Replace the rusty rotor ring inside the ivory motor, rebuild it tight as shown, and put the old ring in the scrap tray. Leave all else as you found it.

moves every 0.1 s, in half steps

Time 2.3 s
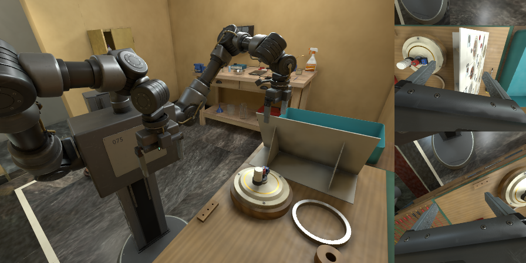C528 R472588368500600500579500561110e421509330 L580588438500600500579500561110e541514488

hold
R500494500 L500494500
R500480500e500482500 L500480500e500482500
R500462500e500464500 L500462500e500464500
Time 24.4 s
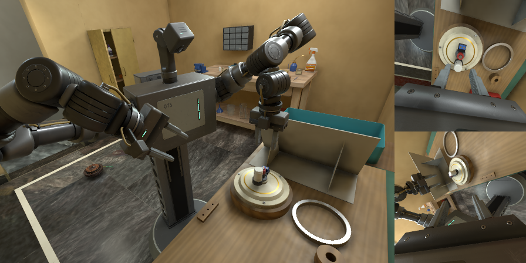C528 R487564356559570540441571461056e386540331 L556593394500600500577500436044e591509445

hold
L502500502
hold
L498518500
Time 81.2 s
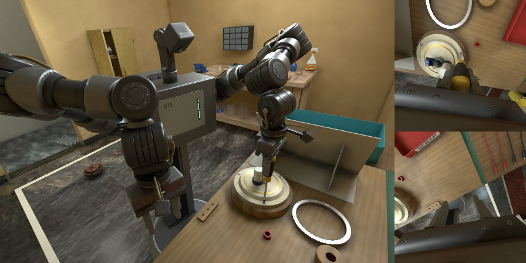C528 R477597326500600500417500444056e417514336 L552601371500600500444500417029e579516425

L498508498498372500500e503506497
L499508496498370500500e498502498
L501508496498370500500e501504496
L501508496500372500500e503506497
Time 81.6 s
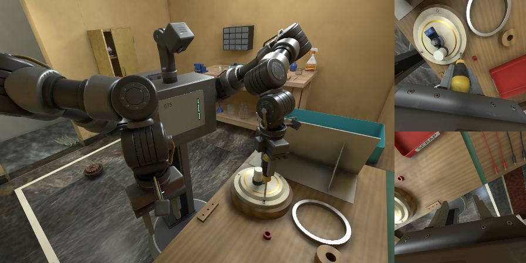C528 R477597326500600500417500444056e417514336 L552601371501600500526500403029e579516424

L503508497498372500500e502504498
L503508497498372500500e504508499
L503508497498372500500e500502500
L503506497500378500500e500504498
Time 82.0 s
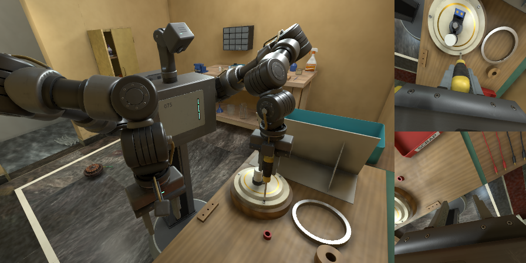C528 R477597326500600500417500444056e417514336 L552601370501600500590499456029e579516424

L502498498500420500500
L502490500500472500500
L502488500500540500500
L500490502500594500500e488476510
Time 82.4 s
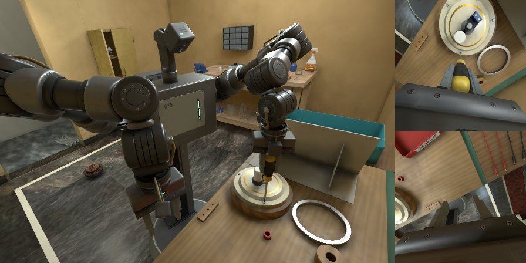C528 R478597326500600500417500444056e417514336 L552600370500600500598500479029e579515425

L497496503500624500500e488478508
L499498504500632500500
L500500502500632500500
L502500502500632500500
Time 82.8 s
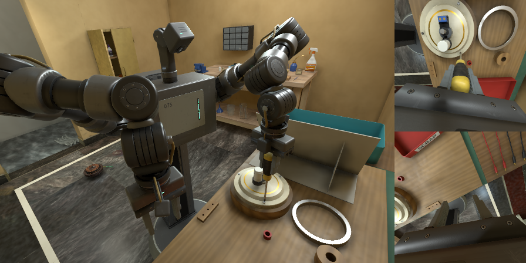C528 R477597326500600500417500444056e417514336 L552599370500600500547500412029e576512426

L502498502500632500500
L502498502500632500500e480476508
L502498502500632500500
L502500502500632500500
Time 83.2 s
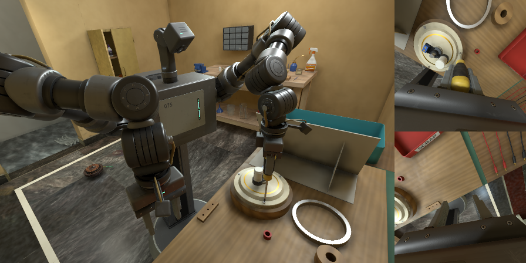C528 R477597326500600500417500444056e417514336 L552599371500600500460500408029e573507428

L502500500500632500500e476478507
L504500501500632500500e481484504
L502498500500632500500e489490504
L502498498500632500500e502500500
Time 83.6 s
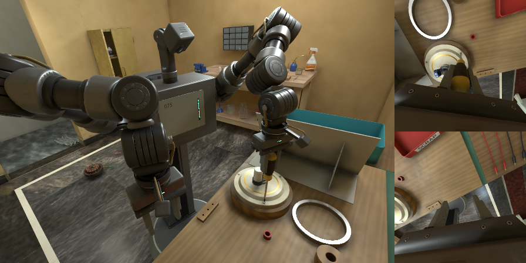C528 R477597326500600500417500444056e417514336 L553599371500600500404500473029e570504429

L502500498500632500500
L502500498500632500500e502502498
L500500498500632500500e502504498
L498498498500632500500e500504498
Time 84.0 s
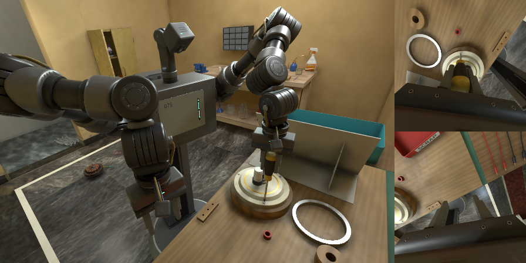C528 R477597326500600500417500444056e417514336 L553599370500600500419500559029e570504428

L500498498500632500500e494498499
L500498498500630500500e500502498
L498500498500630500500
L498502500500624500500
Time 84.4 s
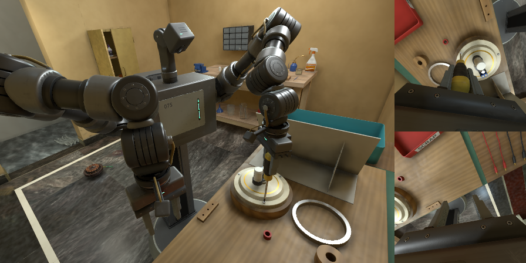C528 R477597326500600500417500444056e417514336 L553599370500600500495500600029e569504428

L498510500500582500500
L500518502500532500500
L500516500500484500500e517522487
L502510500500448500500e531530490
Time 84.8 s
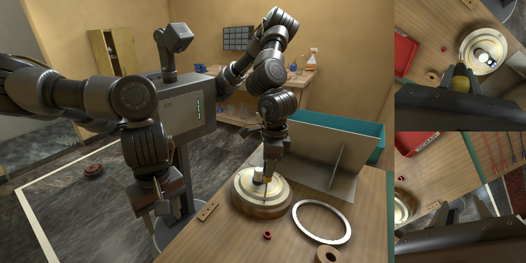C528 R477597326500600500417500444056e417514336 L553601370501600500527500596029e569504428

L502508500500414502500
L504508501500390502500
L502508502500380502500
L502508502498376500500
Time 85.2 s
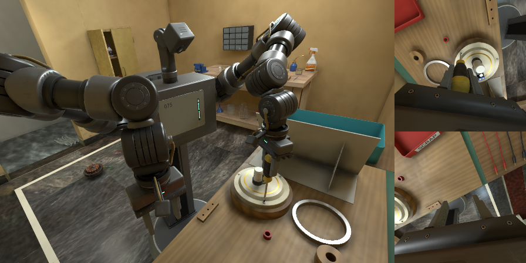C528 R477597326500600500417500444056e417514336 L553601370501600500462500592029e574509427

L500508502498376500500
L502508502500374502500
L502508500500374502500e521522497
L500508500498374502500e513514497
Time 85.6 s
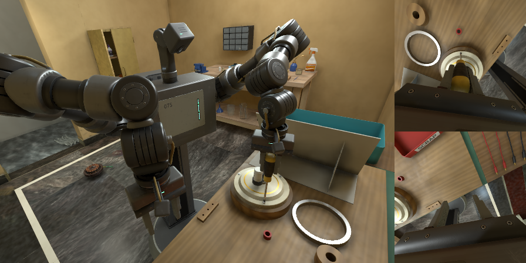C528 R477597326500600500417500444056e417514336 L553601371501600500406500534029e578514426

L498508502498374500500e511514496
L498508500498374500500e515520495
L500508500498376502500e515520495
L500508498500376502500e507510497
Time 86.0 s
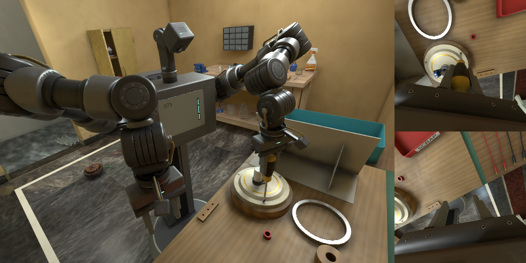C528 R477597326500600500417500444056e417514336 L552601371501600500412501453029e579516425

L500508498498374502500e507510497
L498508498498374500500e503508497
L498508498498374500500e500504498
L498508498500374500500e498502498
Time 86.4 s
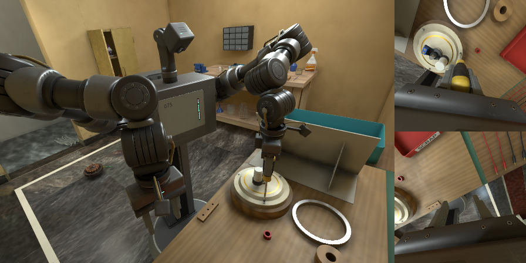C528 R477597326500600500417500444056e417514336 L552601371501600500476500403029e579516425

L501508496500376500500e503506497
L501508496498376500500e500502498
L501508496498376500500e504506499
L502508498498382500500e500500500
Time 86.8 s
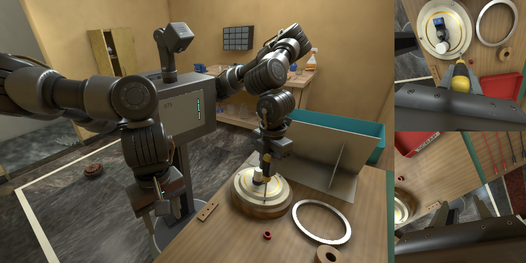C528 R477597326500600500417500444056e417514336 L552601370501600500556500417029e579516424

L502508498500420500500e498498502
Le500498502
L502508498500492500500
hold
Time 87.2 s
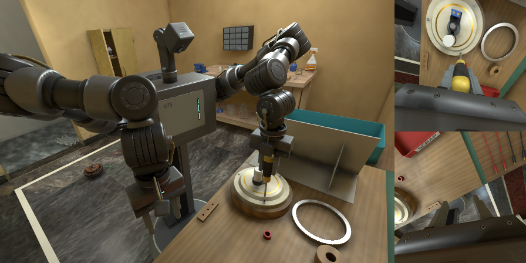C528 R477597326500600500417500444056e417514336 L552601370501600500580500441029e578515424

hold
L502504498500448500500
L502500498498398500500e502502500
L502496498498370500500e502498502
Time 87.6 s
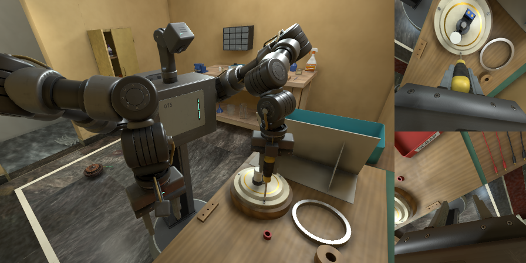C528 R477597326500600500417500444056e417514336 L552601370500600500598500479029e579516424

L502490498498376500500
L502480500500418500500
L502472500500470500500
L510468500500526500500
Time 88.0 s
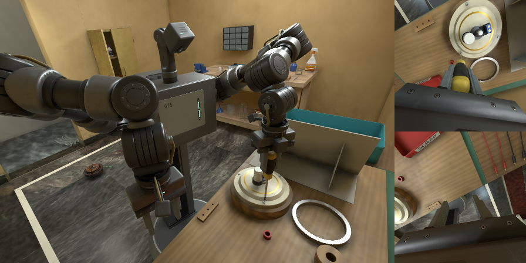C528 R478597326500600500417500444056e417514336 L552597370500600500597500523029e579516425

L523468499500564500500e490470518
L533478497500598500500e489470520
L538488496500616500500e490474516
L540496497500626498500e497484512
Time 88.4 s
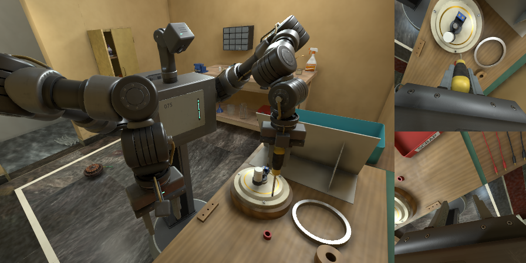C528 R477597326500600500417500444056e417514336 L559593369500600500591500458029e577511428

L541496499500628498500e499486512
L540498505500628500500e498482516
L539498509500628500500e496478520
L536496514500628500500
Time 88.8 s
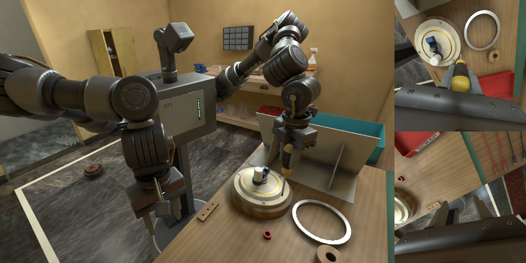C528 R477597326500600500417500444056e417514336 L567593370500600500526500403029e577507431

L535498518500628498500e510492521
L534498522500628498500e524502520
L534500524500628500500e528504521
L533500526502630500500e528504523
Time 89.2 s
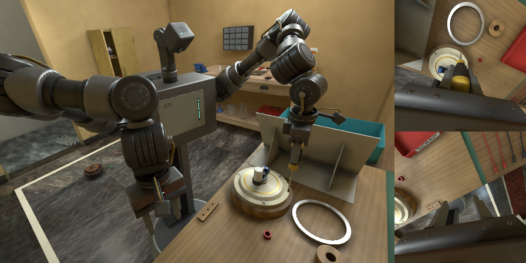C528 R477597326500600500417500444056e417514336 L573593374500600500442500418029e581506436

L530500529502628500500e527506525
L526498532500628500500e524502528
L522498531500628500500e526500530
L519498535500630500500e524498530
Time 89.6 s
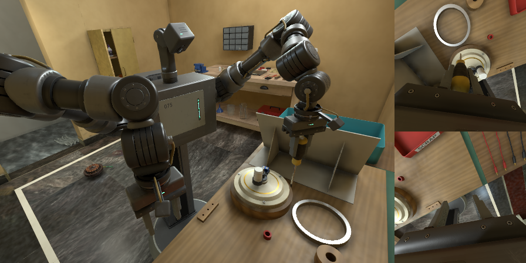C528 R477597326500600500417500444056e417514336 L578593380500600500400500492029e586507441

L516502536500628500500e526502530
L514502538502628500500e519496533
L508502539502628500500e522502531
L501504539500630500500e517498533
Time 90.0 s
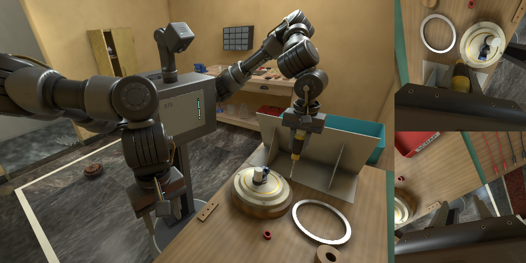C528 R477597326500600500417500444056e417514336 L581593387500600500430500571029e591507447

L495506540500630500500e513494534
L489508539500628500500e516502528
L487508538502626500500e517504524
L488508534502618500500
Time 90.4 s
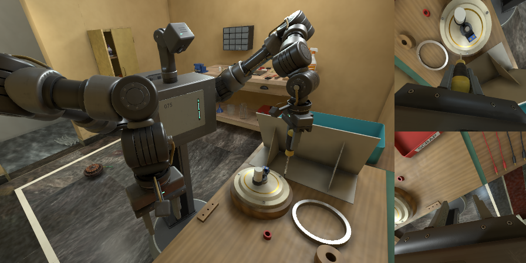C528 R477597326500600500417500444056e417514336 L579595395500600500509500600029e594507453

L489506530502604500500
L492504519500566500500
L496500507500530500500
hold
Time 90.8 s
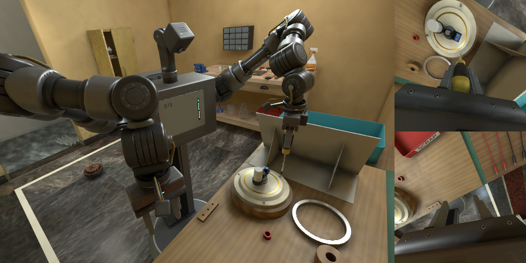C528 R477597326500600500417500444056e417514336 L578596398500600500547500588029e595506456

L500500500
hold
L500508508500504500500
L506524520500510500500
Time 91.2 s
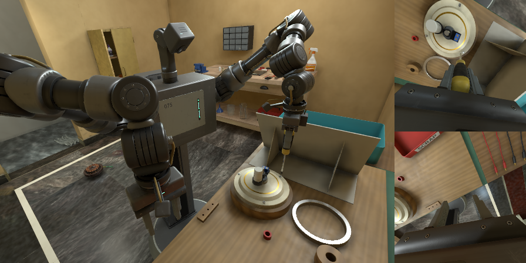C528 R477597326500600500417500444056e417514336 L578597399500600500549500587029e595506456

L507536524500512500500
L504536517500508500500
L503524507
hold
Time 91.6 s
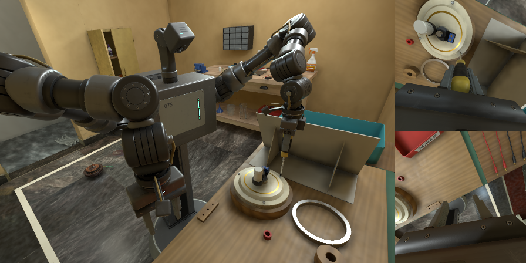C528 R477597326500600500417500444056e417514336 L579602402500600499553500585029e598509457

hold
hold
hold
L502510500500450502500e502504498
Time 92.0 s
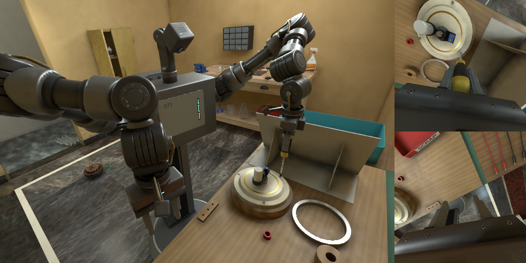C528 R477597326500600500417500444056e417514336 L579602402501600500551500586029e598509457

L502510502500402500500
L502510502500372500500
L504510501500368502500
L504508501500368502500e512516501
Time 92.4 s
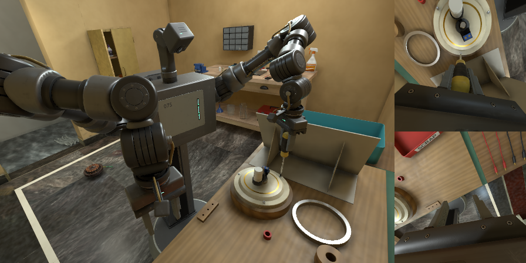C528 R477597326500600500417500444056e417514336 L579602402501600500471500596029e599511457

L503508503500368502500e510512500
L502508502500368500500e510512500
L502508502500368500500e510512500
L500506502500368500500e508512500
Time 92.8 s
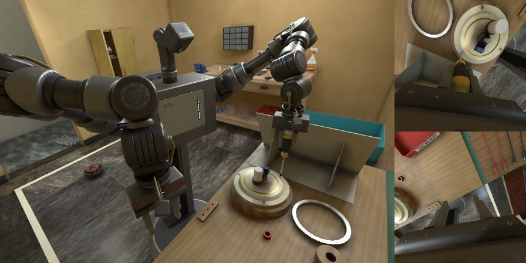C528 R477597326500600500417500444056e417514336 L579602403500600500407500538029e601512458

L500506502500368500500
L500506502500370500500
L500506502500368500500e509510498
L500506500498368500500
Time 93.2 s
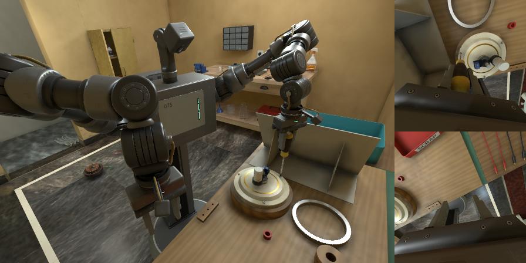C528 R477597326500600500417500444056e417514336 L579602403500600500412500452029e602515458

L500506500500368500500
L500506500500370500500e505510497
L500506500500368500500
L500506500500368500500
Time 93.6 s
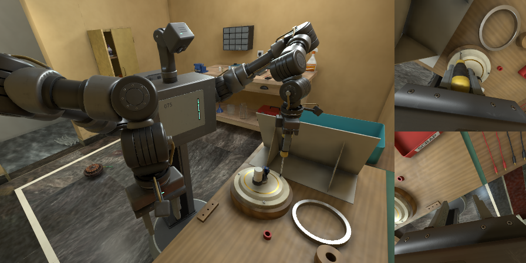C528 R477597326500600500417500444056e417514336 L578602403500600500481500402029e604516458

L500506498500368500500e504510493
L500506498500368500500e497498495
L500506498500368500500e489488495
L500506498500368498500
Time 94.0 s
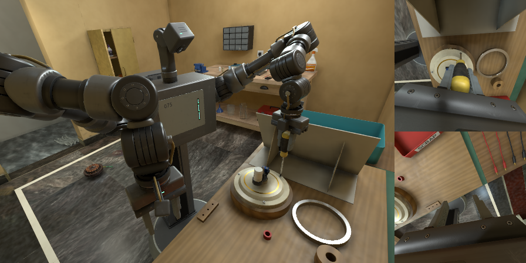C528 R477597326500600500417500444056e417514336 L578602402500600499564499423029e603516457

L500506498500368500500e499502496
L502506498502368500500
L504506499500378500500
L502506500500418500500
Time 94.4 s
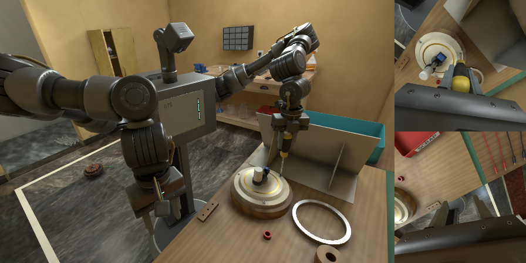C528 R477597326500600500417500444056e417514336 L578602402500600499600500496029e604517457

L502508500500462500500
hold
hold
hold
L502496500
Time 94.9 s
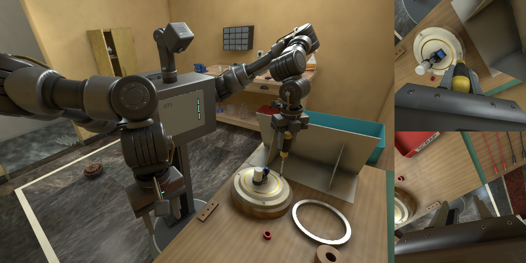C528 R477597326500600500417500444056e417514336 L578602402500600499600500505029e604517457

L500488500502508500500
L500486500502550500500e489482502
L498490502500598498500e489482502
L497496503500624498500e491486504
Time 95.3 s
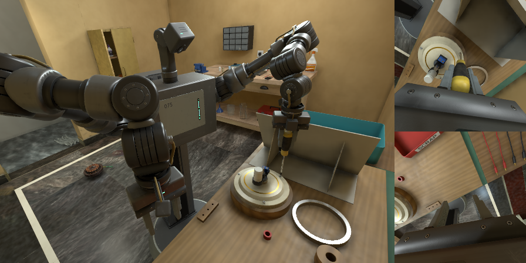C528 R477597326500600500417500444056e417514336 L578600402501600500593499463029e603515457

L497498503500630500500
L502500502502630500500e495490505
L502500502500632500500
L502500502500630500500e493488503
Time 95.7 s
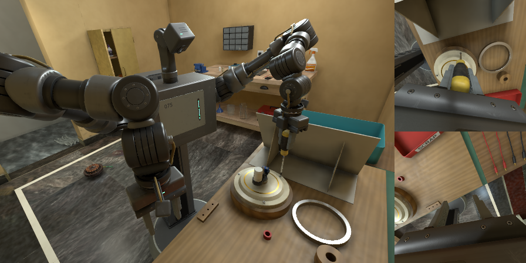C528 R478597326500600500417500444056e417514336 L578600403500600500529500404029e602513458

L502498502500630500500
L502498500500632500500
L502498500500632500500e493490503
L504500501500632500500
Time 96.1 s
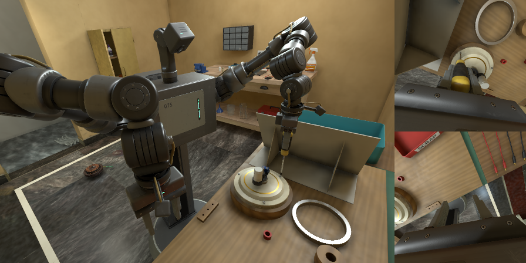C528 R478597326500600500417500444056e417514336 L579600403500600500444500417029e601512458

L502500500500632498500
L502500500500632500500e491488502
L502498498500632500500
L500498498500632500500
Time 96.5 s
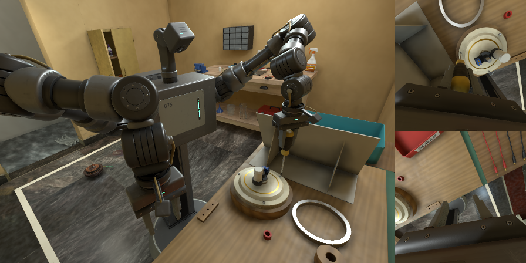C528 R477597326500600500417500444056e417514336 L579600403500600500400500492029e599510459

L500500498500632500500
L500500498500632500500e501504496
L500498498500632500500
L500500498500630500500
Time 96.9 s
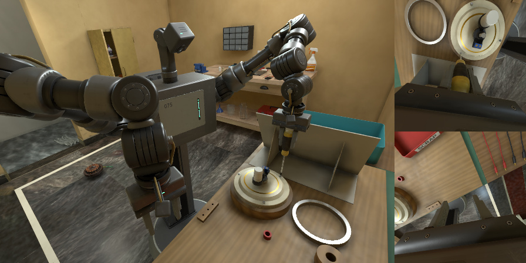C528 R478597326500600500417500444056e417514336 L579600402500600500432500573029e599510459

L500500498500630498500
L498500498500632498500
L498500500502624500500e490490498
L498510500502582500500
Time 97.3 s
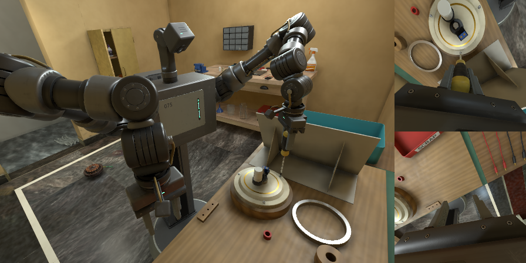C528 R477597326500600500417500444056e417514336 L579600402500600500510500599029e598508458

L500518500500532500500
L500516500500482500500e518526494
L502508502500448500500e521528498
L502506502500414500500e518524500
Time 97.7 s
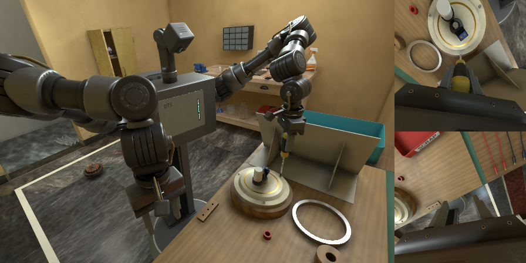C528 R477597326500600500417500444056e417514336 L579602402501600500495500600029e600511457

L503506503498390502500
L502506502498376500500
L502506502500372500500e510512500
L502506502500372500500
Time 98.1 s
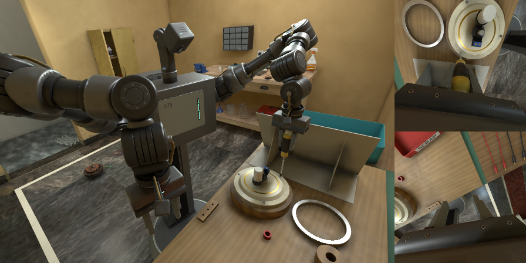C528 R477597326500600500417500444056e417514336 L579602402501600500423500564029e602514457

L502506502500372500500e506508501
L500506502498372500500e502500502
L500506502498372500500
L500506502498372500500e504506499
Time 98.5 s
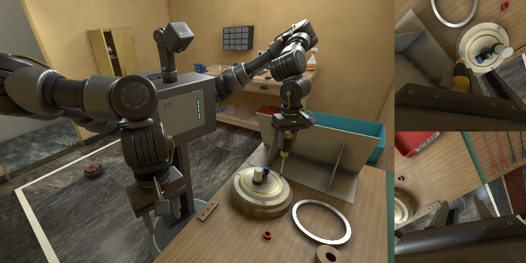C528 R477597326500600500417500444056e417514336 L579602403501600500401500485029e602514458

L500506500500372500500
L500506500500370500500
L500506500500372500500e505510497
L500506500498372500500
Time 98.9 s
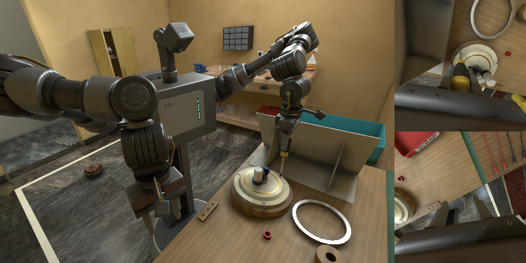C528 R477597326500600500417500444056e417514336 L579602403500600500447500415029e603516457

L500506500498372500500
L500506500500372500500e505508497
L500506498500372500500e495494495
L500506498500372500500e491488496
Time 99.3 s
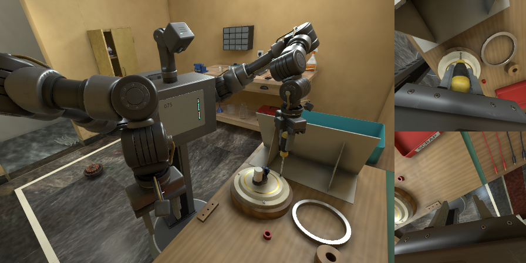C528 R477597326500600500417500444056e417514336 L578602403500600500530500404029e604516457

L500506498500372500500
L500506498500372500500e499504494
L502506498500372500500
L502506498500372500500
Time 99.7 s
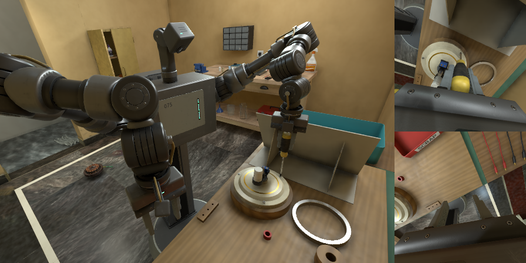C528 R477597326500600500417500444056e417514336 L578602402501600500591499459029e603516457

L502506498500380500500e505510497
L502496498500418500500
L502488500500472500500e490484506
L500486502500540500500e488478508
